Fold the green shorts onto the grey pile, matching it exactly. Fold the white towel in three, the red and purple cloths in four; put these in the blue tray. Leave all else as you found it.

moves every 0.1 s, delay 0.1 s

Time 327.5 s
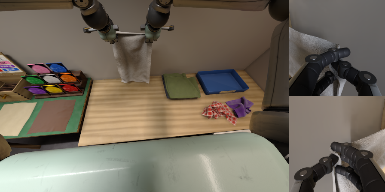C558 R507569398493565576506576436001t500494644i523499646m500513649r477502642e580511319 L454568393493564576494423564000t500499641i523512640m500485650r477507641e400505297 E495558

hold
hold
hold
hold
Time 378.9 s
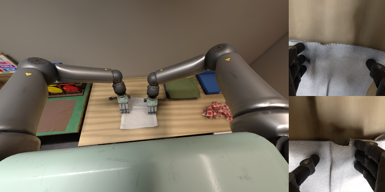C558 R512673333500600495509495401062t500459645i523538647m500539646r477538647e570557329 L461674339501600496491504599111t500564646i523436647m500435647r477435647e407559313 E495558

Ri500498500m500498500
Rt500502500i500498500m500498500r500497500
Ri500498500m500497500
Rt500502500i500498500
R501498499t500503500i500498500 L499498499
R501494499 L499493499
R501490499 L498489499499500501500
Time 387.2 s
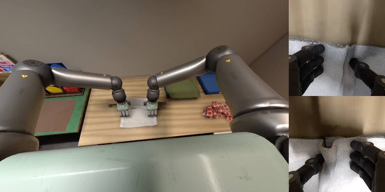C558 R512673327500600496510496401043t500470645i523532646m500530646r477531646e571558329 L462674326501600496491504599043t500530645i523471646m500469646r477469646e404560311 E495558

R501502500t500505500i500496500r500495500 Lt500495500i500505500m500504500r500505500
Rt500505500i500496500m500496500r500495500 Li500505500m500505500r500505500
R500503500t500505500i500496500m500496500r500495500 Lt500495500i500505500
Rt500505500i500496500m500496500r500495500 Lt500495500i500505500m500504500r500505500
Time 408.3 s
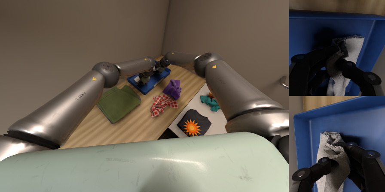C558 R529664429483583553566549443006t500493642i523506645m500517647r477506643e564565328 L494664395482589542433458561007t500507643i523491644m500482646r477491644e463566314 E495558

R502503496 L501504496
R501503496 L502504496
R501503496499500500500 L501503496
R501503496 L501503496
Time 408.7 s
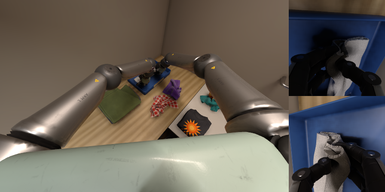C558 R530666428484584552566548443006t500493642i523506645m500517647r477506643e563567328 L495666394482589541433459561007t500507643i523491644m500482647r477491644e465568313 E495558

R501503496 L501503496
R502503496499499499500 L501504496
R502503496 L501504496
R500502496 L501502497
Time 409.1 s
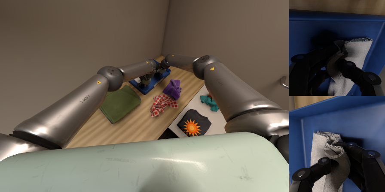C558 R531668428484585550567547442006t500493642i523506645m500517647r477506643e563568327 L496668394482589541433458561007t500507643i523491644m500482647r477491644e466570313 E495558

hold
hold
hold
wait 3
R500498497
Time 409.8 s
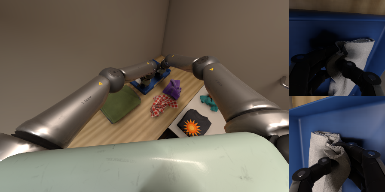C558 R531668427484585550567547442006t500493642i523506645m500517647r477506643e563568327 L496669393482589541433458561007t500507643i523491644m500482647r477491644e467570312 E495558

hold
hold
R499497498 L498498498
R496492501501500500500 L495492500
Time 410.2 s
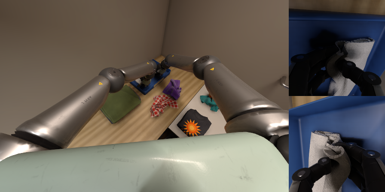C558 R531668427483585550567547442006t500493642i523506645m500517647r477506643e563568327 L496669393482589541433458561007t500507643i523491644m500482647r477491644e467570312 E495558

R494486504502500500500 L492486503501500500500
R492483505502500501500 L491483505
R492483506502500501500 L491484505501500500500
R493484505503500501500 L492483505
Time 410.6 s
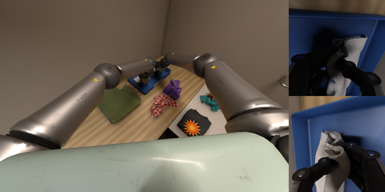C558 R528662430483583552566549443006t500493642i523506645m500517647r477506643e563565328 L493663396482589542433458561007t500507643i523491644m500482647r477491644e462566315 E495558

R493484505 L492484504501500500500
R493483505502500500500 L491483505
R492483506503500500500 L491484505501500501500
R491485506503500501500 L490486506
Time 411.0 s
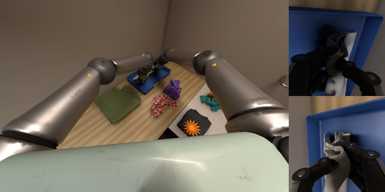C558 R525656433482581555566552445006t500493642i523506645m500517647r477506643e562562329 L490656399482588543433457561007t500507643i523491644m500482646r477491644e459561316 E495558

R490488507503500501500 L490488507501500500500
R491489507503500501500 L490489507
R490489507503500501500 L490489507501500500500
R490488507503500501500 L489489507
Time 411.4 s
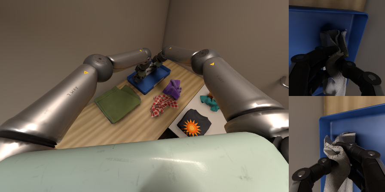C558 R521651437481579558565555447006t500493642i523506645m500516647r477506643e558562329 L486652403481588544434456561007t500507643i523491644m500482646r477491644e457559317 E495558

R491488507503500501500 L489488508502499500500
R490488507503500501500 L489488508
R490489507503500500500 L490489507501500501500
R490489506503500500500 L490489507501500501500
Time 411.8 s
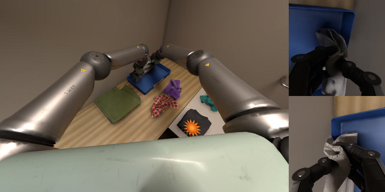C558 R517647441480576561564558449006t500493642i523506645m500516647r477506643e552563328 L482647407481587545434454560007t500507643i523492644m500482646r477491644e456557318 E495558

R491489505503500501500 L491489506
R495492502 L493493503
L497497499501500500500
R500497496501499500500
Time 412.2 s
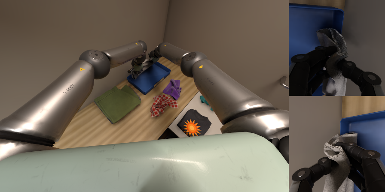C558 R514645444479575563563559450006t500493642i523506645m500516647r477506643e548564328 L480645409480587546434454559007t500507643i523492644m500482646r477491644e456556318 E495558

R501498496
hold
hold
hold
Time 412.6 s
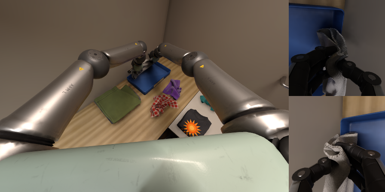C558 R514645444479574563564560451006t500493642i523506645m500516647r477506643e549564328 L480645409480587546434453559007t500507643i523492644m500482646r477491644e455556318 E495558

R501497496
hold
hold
hold
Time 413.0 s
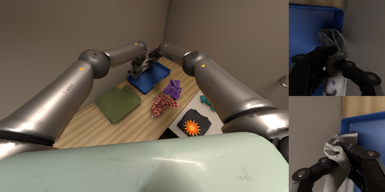C558 R514644444479574563564560451006t500493642i523506645m500516647r477506643e550563328 L480645409480587546434453559007t500507643i523492644m500482646r477491644e455556318 E495558

hold
hold
hold
hold
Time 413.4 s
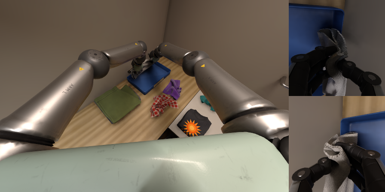C558 R514644444479574563564560451006t500493642i523506645m500516647r477506643e550563328 L480645409480587546434454559007t500507643i523492644m500482646r477491644e455556318 E495558

R502504494500500499500 L501504496
R504509493499501499500 L502509495
R504511493 L503511494
R504510493499500499500 L503510494
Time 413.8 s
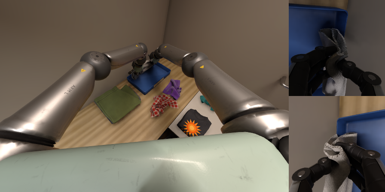C558 R515648443480575563564559450006t500493642i523506645m500516647r477506643e550565328 L481648408480587546434453559007t500507643i523492644m500482646r477491644e456558317 E495558

R506507490498500499500 L504507492500499499500
R508503488498500499500 L506504490499499499500
R510500488497500499500 L508502489499500499500
R509502487497500499500 L509502488499500499500
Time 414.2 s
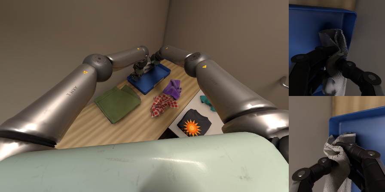C558 R519651439481578560565556448006t500493642i523506645m500516647r477506643e554564328 L484651405481587545434455560007t500507643i523492644m500482646r477491644e457559317 E495558

R509501488497500499500 L507501489498499499500
R509501488497500499500 L507502489
R509502489496500499500 L508502489499500499500
R509502489497500499500i500490496 L508502489499500499500
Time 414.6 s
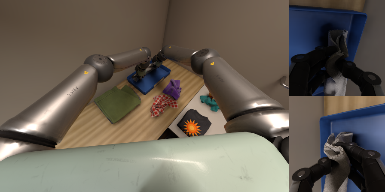C558 R523652435482581556565552445006t500493642i523506645m500516647r477506643e559561329 L488653401482589543433457561007t500507643i523492644m500482646r477491644e458560317 E495558

R505500492498499499500 L504500493
L501499496499500500500
hold
hold
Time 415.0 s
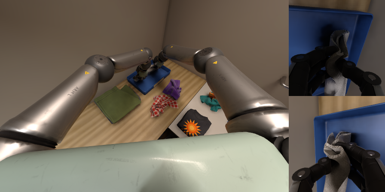C558 R524653434482582554566551445006t500493642i523506645m500517647r477506643e561560329 L489653400482589541433458561007t500507643i523491644m500482646r477491644e459560317 E495558

hold
hold
R499498499
hold
R499499499
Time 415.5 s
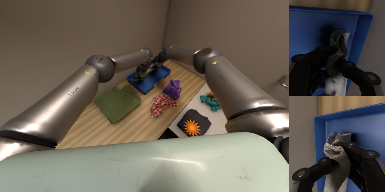C558 R524653434482582554566551445006t500493642i523506645m500517647r477506643e560561329 L489653400482589541433458561007t500507643i523491644m500482647r477491644e459560317 E495558

hold
hold
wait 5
R502501495499500499500 L502502495499500499500
R505504492497500499500 L504506492498500499500
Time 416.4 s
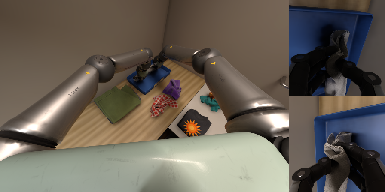C558 R524653434483582554566550444006t500493642i523506645m500517647r477506643e560561329 L490653400483590541433459562007t500507643i523491644m500482647r477491644e459560316 E495558

R507506490497500499500 L506507491497500498500
R508507490497500499500 L506507491497499498500
R507506491497500499500 L506506491497499499500
R507505491497500499500 L506506491497500499500
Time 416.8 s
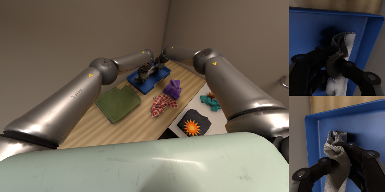C558 R527657431484585550567547442006t500493642i523506645m500517647r477506643e561561329 L493657397484592537432463563007t500507643i523491644m500482647r477491644e463563315 E495558

R507506491497500499500 L505506491497500498500
R506506491496500499500 L505507491498500498500
R505507492497500498500 L504507492498500499500
R504508492498500498500 L504508493498500499500
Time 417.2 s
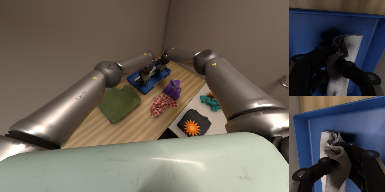C558 R530660428485588546567543440006t500493642i523506645m500517647r477507644e561562329 L495661394486593533431467565007t500507643i523491644m500482647r477491644e466565314 E495558

R505509492498500499500 L504509492498500499500
R505508493498500500500 L505508493498500498500
R505508493498500499500 L507506494499500498500e515503492
R504507493498500499500 L503507492499499499500e509496497
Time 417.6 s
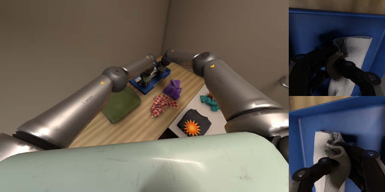C558 R532665426486589543568540438006t500493642i523506645m500517647r477507644e561565328 L499665392488595530431470566007t500507643i523491645m500482647r477491644e472568311 E495558

R502504494 L497504493e503496500
L495502495499500500500e502501499
Le503503499
hold
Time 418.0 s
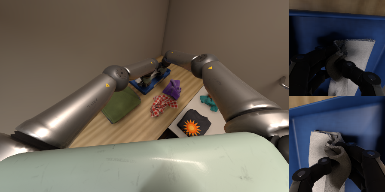C558 R533666425486590542568539438006t500493642i523506645m500517647r477507644e560566328 L499667391488595529431471566007t500507643i523491645m500482647r477491644e472566311 E495558

hold
hold
L498498497
Rt500516491i500492496m500485494r500496498 Lt500482490i500506498m500514495r500507498
R499498498t500501498i500504499m500495497r500506501 L497497498t500498497i500496500m500505498r500496500
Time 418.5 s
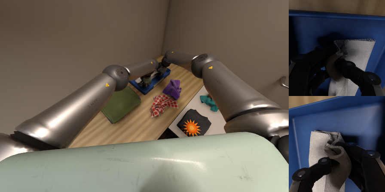C558 R533666425486590542568539438006t500493642i523506645m500517647r477507644e560566328 L499667391488595529431471566008t500507643i523491645m500482647r477491644e472566311 E495558

R499497499t500484502i500517501m500507499r500517503 Lt500516502i500485502m500494500r500485502
Rt500477503i500518502m500511500r500520503 L497497498t500522502i500482502m500491500r500482502
R498497498t500476503i500520502m500512500r500519502 Lt500523502i500483502m500490500r500482502
Rt500485501i500511500m500507500r500509500 L497497498i500491501r500491501
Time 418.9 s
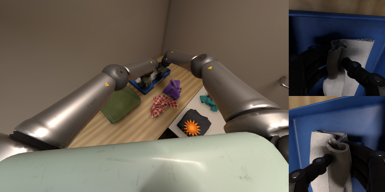C558 R533666425486590542568539438032t500476645i523523647m500526647r477525647e560566328 L498666391488595529431471566032t500524645i523475647m500474647r477475647e471566312 E495558

R499497498t500494500i500505500r500503500 L497497498t500506500i500497500m500498500r500497500
R499497499t500499500 L497497498
L497497498499500500500t500499500
R499498498
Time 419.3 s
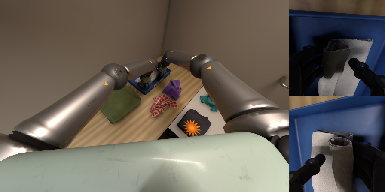C558 R532665426486590542568539438041t500470645i523529646m500529646r477528647e559566328 L498666392488595529431471566041t500531645i523472647m500472647r477472647e472566312 E495558

R499498498 L498498497
R499497498m500499500 L498497497
L497497498
R499497498 L497497498500499500500
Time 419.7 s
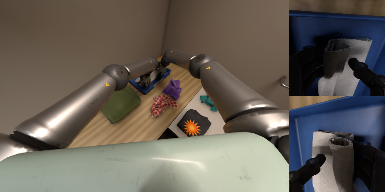C558 R532665426486590542568539438040t500470645i523529647m500528646r477528647e558566328 L497665392488595528431472567040t500530645i523472647m500472647r477472647e472566311 E495558

hold
hold
hold
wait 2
L497498497
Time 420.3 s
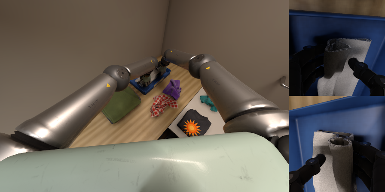C558 R532665426486590542568539438040t500470645i523529647m500528646r477528647e558566328 L497665392488595528430472566040t500530645i523472647m500472647r477472647e473566311 E495558

hold
hold
hold
R501492495 L500492495
R503486493 L502486493
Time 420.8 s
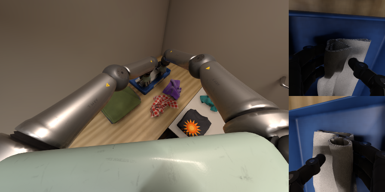C558 R532665426486590542568539438040t500470645i523529647m500528646r477528647e559565328 L497665392488595528430472566040t500530645i523472647m500472647r477472647e471564312 E495558

R504483493501500500500 L502484493
R503485494 L502485493500501500500e494493503
R503485494501499500500 L502485494e494494502
R502485494 L501485495e495493502
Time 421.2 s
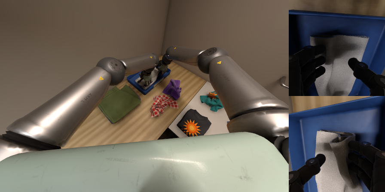C558 R534658424486589543568540439040t500470645i523529647m500528646r477528647e568558329 L499659390488595528431472566040t500530645i523472647m500472647r477472647e467559315 E495558

R503485495501500501500 L502486494e497492501
R503485495 L502484494501500500500e497491502
R502484495501500500500e508495499 L501484494
R501484496502500500500e508496500 L500485496501500500500
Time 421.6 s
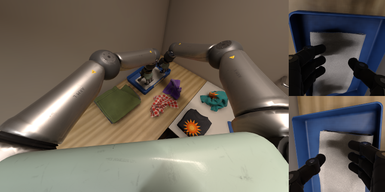C558 R535652423485589544568541439040t500470645i523529647m500528646r477528647e574553328 L500652388488595529431471566040t500530645i523472647m500472647r477472647e464553316 E495558

R501485497 L499485497501500500500
R501483498501500501500 L500483497502500501500
R501483497501500501500 L500484497
R501484497 L500485497501500500500
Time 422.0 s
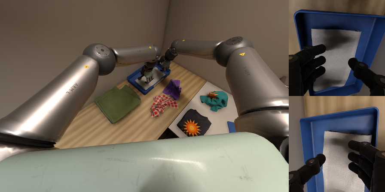C558 R536646422485587546568543440040t500470645i523529647m500528646r477528647e579549327 L501646388487594531431469566040t500530645i523472647m500472647r477472647e462548317 E495558

R500490498501500500500 L499490497
hold
hold
hold
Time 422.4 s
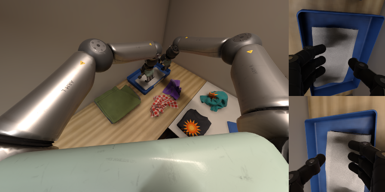C558 R536642422485587547567544441040t500470645i523529647m500528646r477528647e580547327 L501643388487594531431469566040t500530645i523472647m500472647r477472647e461547317 E495558

hold
R499498498
L500499499
R498498499
hold
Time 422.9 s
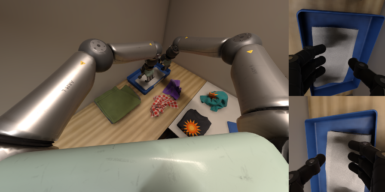C558 R536642422485587547568544441040t500470645i523529647m500528646r477528647e580547327 L501643388487594531431469566040t500530645i523472647m500472647r477472647e461547317 E495558

R499499499
hold
hold
R503496486497505501500t500498500i500501500m500502500r500502500 L499497488499500500500t500502500i500498500m500498500r500498500
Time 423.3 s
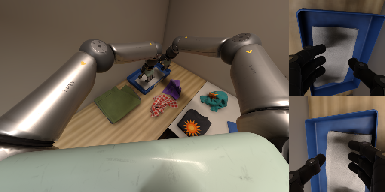C558 R536642422485587547568544441040t500470645i523529647m500528646r477528647e580547327 L501643388487594531431469566040t500530645i523472647m500472647r477472647e461547317 E495558

R507494474494511502500 L499494477498500499500
R508493469493513503500 L499492473497500498500
R507494469492513503500i500501500 L498493472497500498500
R508494470492513502500 L498494473497500499500
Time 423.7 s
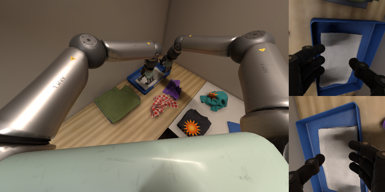C558 R539640410489591540554540426043t500469645i523529647m500529646r477530647e587544325 L501641378489595528431473567044t500532645i523470647m500470647r477470647e454543319 E495558

R508494471492513502500 L498494474496500499500
R508495470492513503500 L499494474496500498500
R508494470492513503500 L499494474496499498500
R508494470492513503500 L499493473496499498500e490493500
